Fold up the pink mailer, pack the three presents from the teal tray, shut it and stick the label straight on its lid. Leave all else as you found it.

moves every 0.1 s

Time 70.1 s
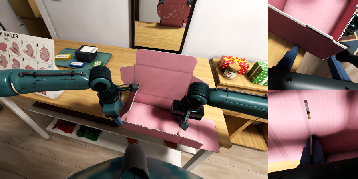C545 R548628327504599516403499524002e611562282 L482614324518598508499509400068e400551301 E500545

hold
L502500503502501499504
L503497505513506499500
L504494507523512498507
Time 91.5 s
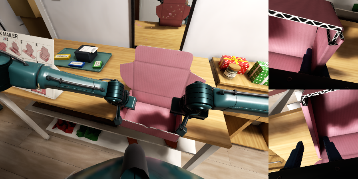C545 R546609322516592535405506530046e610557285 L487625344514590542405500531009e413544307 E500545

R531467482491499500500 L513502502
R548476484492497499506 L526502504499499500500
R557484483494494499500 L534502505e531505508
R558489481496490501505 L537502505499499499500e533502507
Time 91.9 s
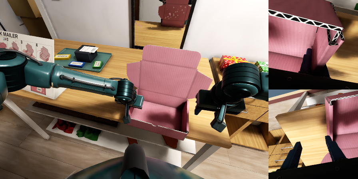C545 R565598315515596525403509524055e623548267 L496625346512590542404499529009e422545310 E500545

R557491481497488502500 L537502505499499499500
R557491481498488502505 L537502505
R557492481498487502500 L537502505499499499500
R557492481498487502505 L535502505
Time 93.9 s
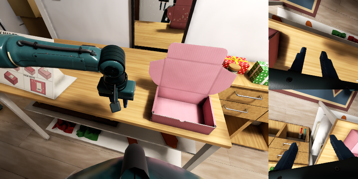C545 R624588294496598521402500479075e626533208 L478597324498599516401496513033e406530304 E500545

L432500470492493499500e437501460
L433500470492493499500
L433500469492493499500
L438500472493494499500
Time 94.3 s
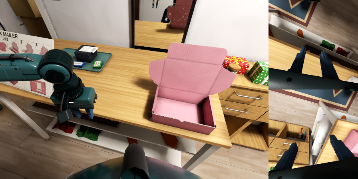C545 R624588294496598520402500479075e626533208 L448597310500600504400499503033e379532283 E500545

L462500482495496499500
L487501494
hold
L500501500500500501500
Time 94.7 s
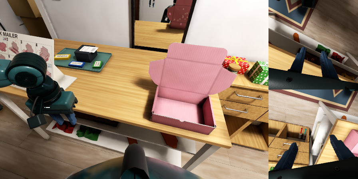C545 R624588294496598520402500479075e626533208 L439597306501600500400501500033e371534272 E500545

hold
hold
hold
L499499500
hold
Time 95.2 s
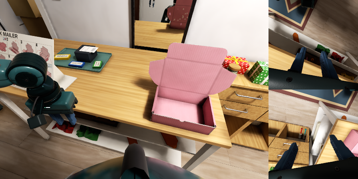C545 R624588294496598520402500479075e626533208 L439597305500600500400500500033e372534273 E500545

hold
hold
E507500
E528497
E559494
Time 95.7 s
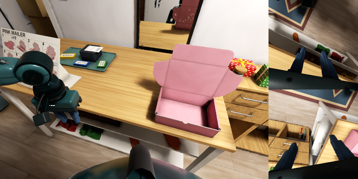C545 R628588286497598521401500485075e624533200 L444597309500600500400500506033e375534280 E504545

E593490
E620487
E636484
E641484
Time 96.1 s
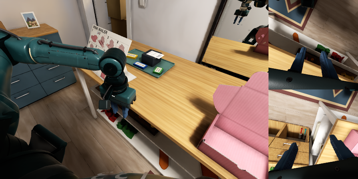C542 R639590213508598519407500536075e593534140 L490598324500600500416500555033e416535333 E533541

E632485
E610488
E578491
hold
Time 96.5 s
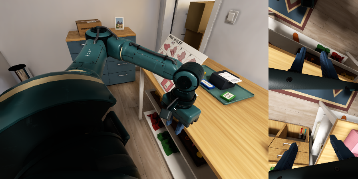C539 R617591151516598514432500574075e544535105 L533599316500600500449500586033e470536358 E560538

hold
hold
hold
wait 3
B500501500
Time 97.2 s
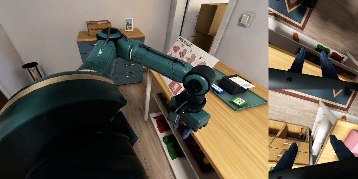C538 R614591146516598513435500576075e539535104 L536600315500600500453500588033e475537358 E562538

B501502500
B502505501
B503508501
B504511502
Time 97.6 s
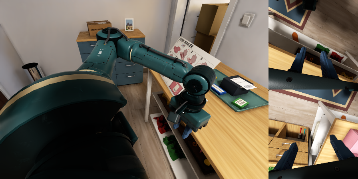C538 R614591146516598513435500576075e539535103 L536600315500600500453500588033e475537358 E562538

B505514502
B506517502
B506519502
B507522503
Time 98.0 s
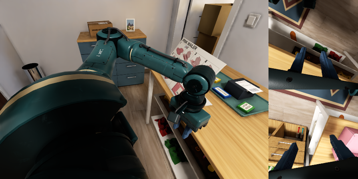C538 R614591146516598513435500576075e539535102 L536600315500600500453500588033e476537357 E562538

B508524504
B509526504
B510529504
B511531504
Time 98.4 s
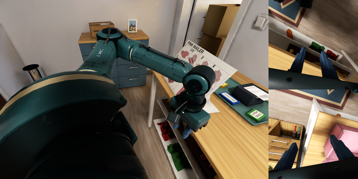C538 R614591146516598513435500576075e539536102 L536600315500600500453500588033e476537357 E562538

L499500501 B511532505
B512534505
B512536505
L500500500 B512537505
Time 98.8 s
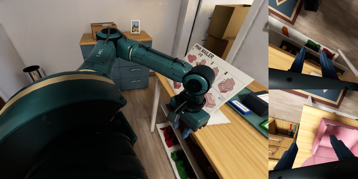C539 R614591146516598513435500576075e539535101 L536600315500600500453500588033e475537356 E562538

B513537505
B513538505
B513539505
B513540506
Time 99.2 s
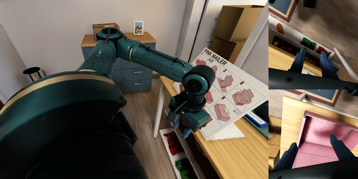C538 R614591146516598513435500576075e539535101 L536599315500600500453500588033e476537356 E562538

B514539506
B514539506
B513538505
B513538505
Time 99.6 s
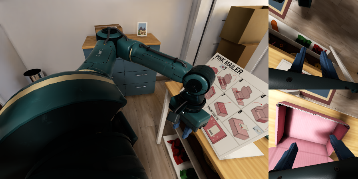C538 R614591146516598513435500576075e539535101 L536599315500600500453500588033e476537356 E562538

B513537505
B512536505
B512535505
B511534505
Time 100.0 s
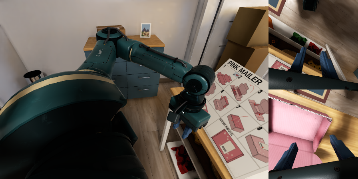C538 R614591146516598513435500576075e539535102 L536599315500600500453500588033e476537356 E562538

B511532505
B510530504
B510528504
B509526504
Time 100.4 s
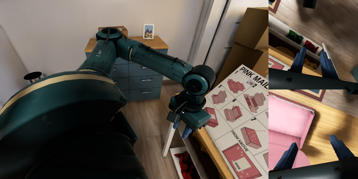C538 R614591146516598513435500576075e539535102 L536599315500600500453500588033e475537357 E562538

B508524503
B507521503
B507519503
B506516502
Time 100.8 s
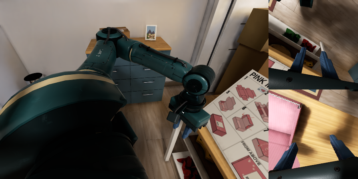C538 R614591146516598513435500576075e539536103 L536599315500600500453500588033e475537357 E562538

B505514501
B503510501
B502508502
B502505501
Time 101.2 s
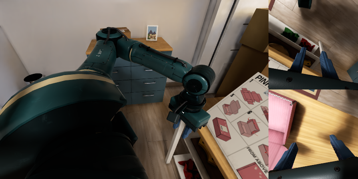C538 R614591146516598513435500576075e539535103 L536599315500600500453500588033e475537358 E562538

B501502501
B502498506
B504495518
B507491531
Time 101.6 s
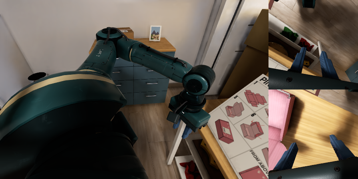C538 R614591146516598513435500576075e537535103 L536599315500600500453500588033e476537359 E562538

B510489543
B514486553
B516484562
B517482569
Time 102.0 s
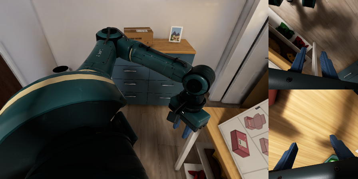C538 R614591146516598513435500576075e534535103 L536599315500600500453500588033e477537359 E562538

B518481573
B519481574
B519481574
B518482571
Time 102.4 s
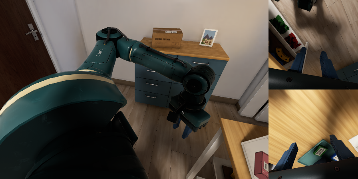C538 R614591146516598513435500576075e534535103 L536599315500600500453500588033e477537359 E562538

B517483567
B515485560
B512487551
B509489541
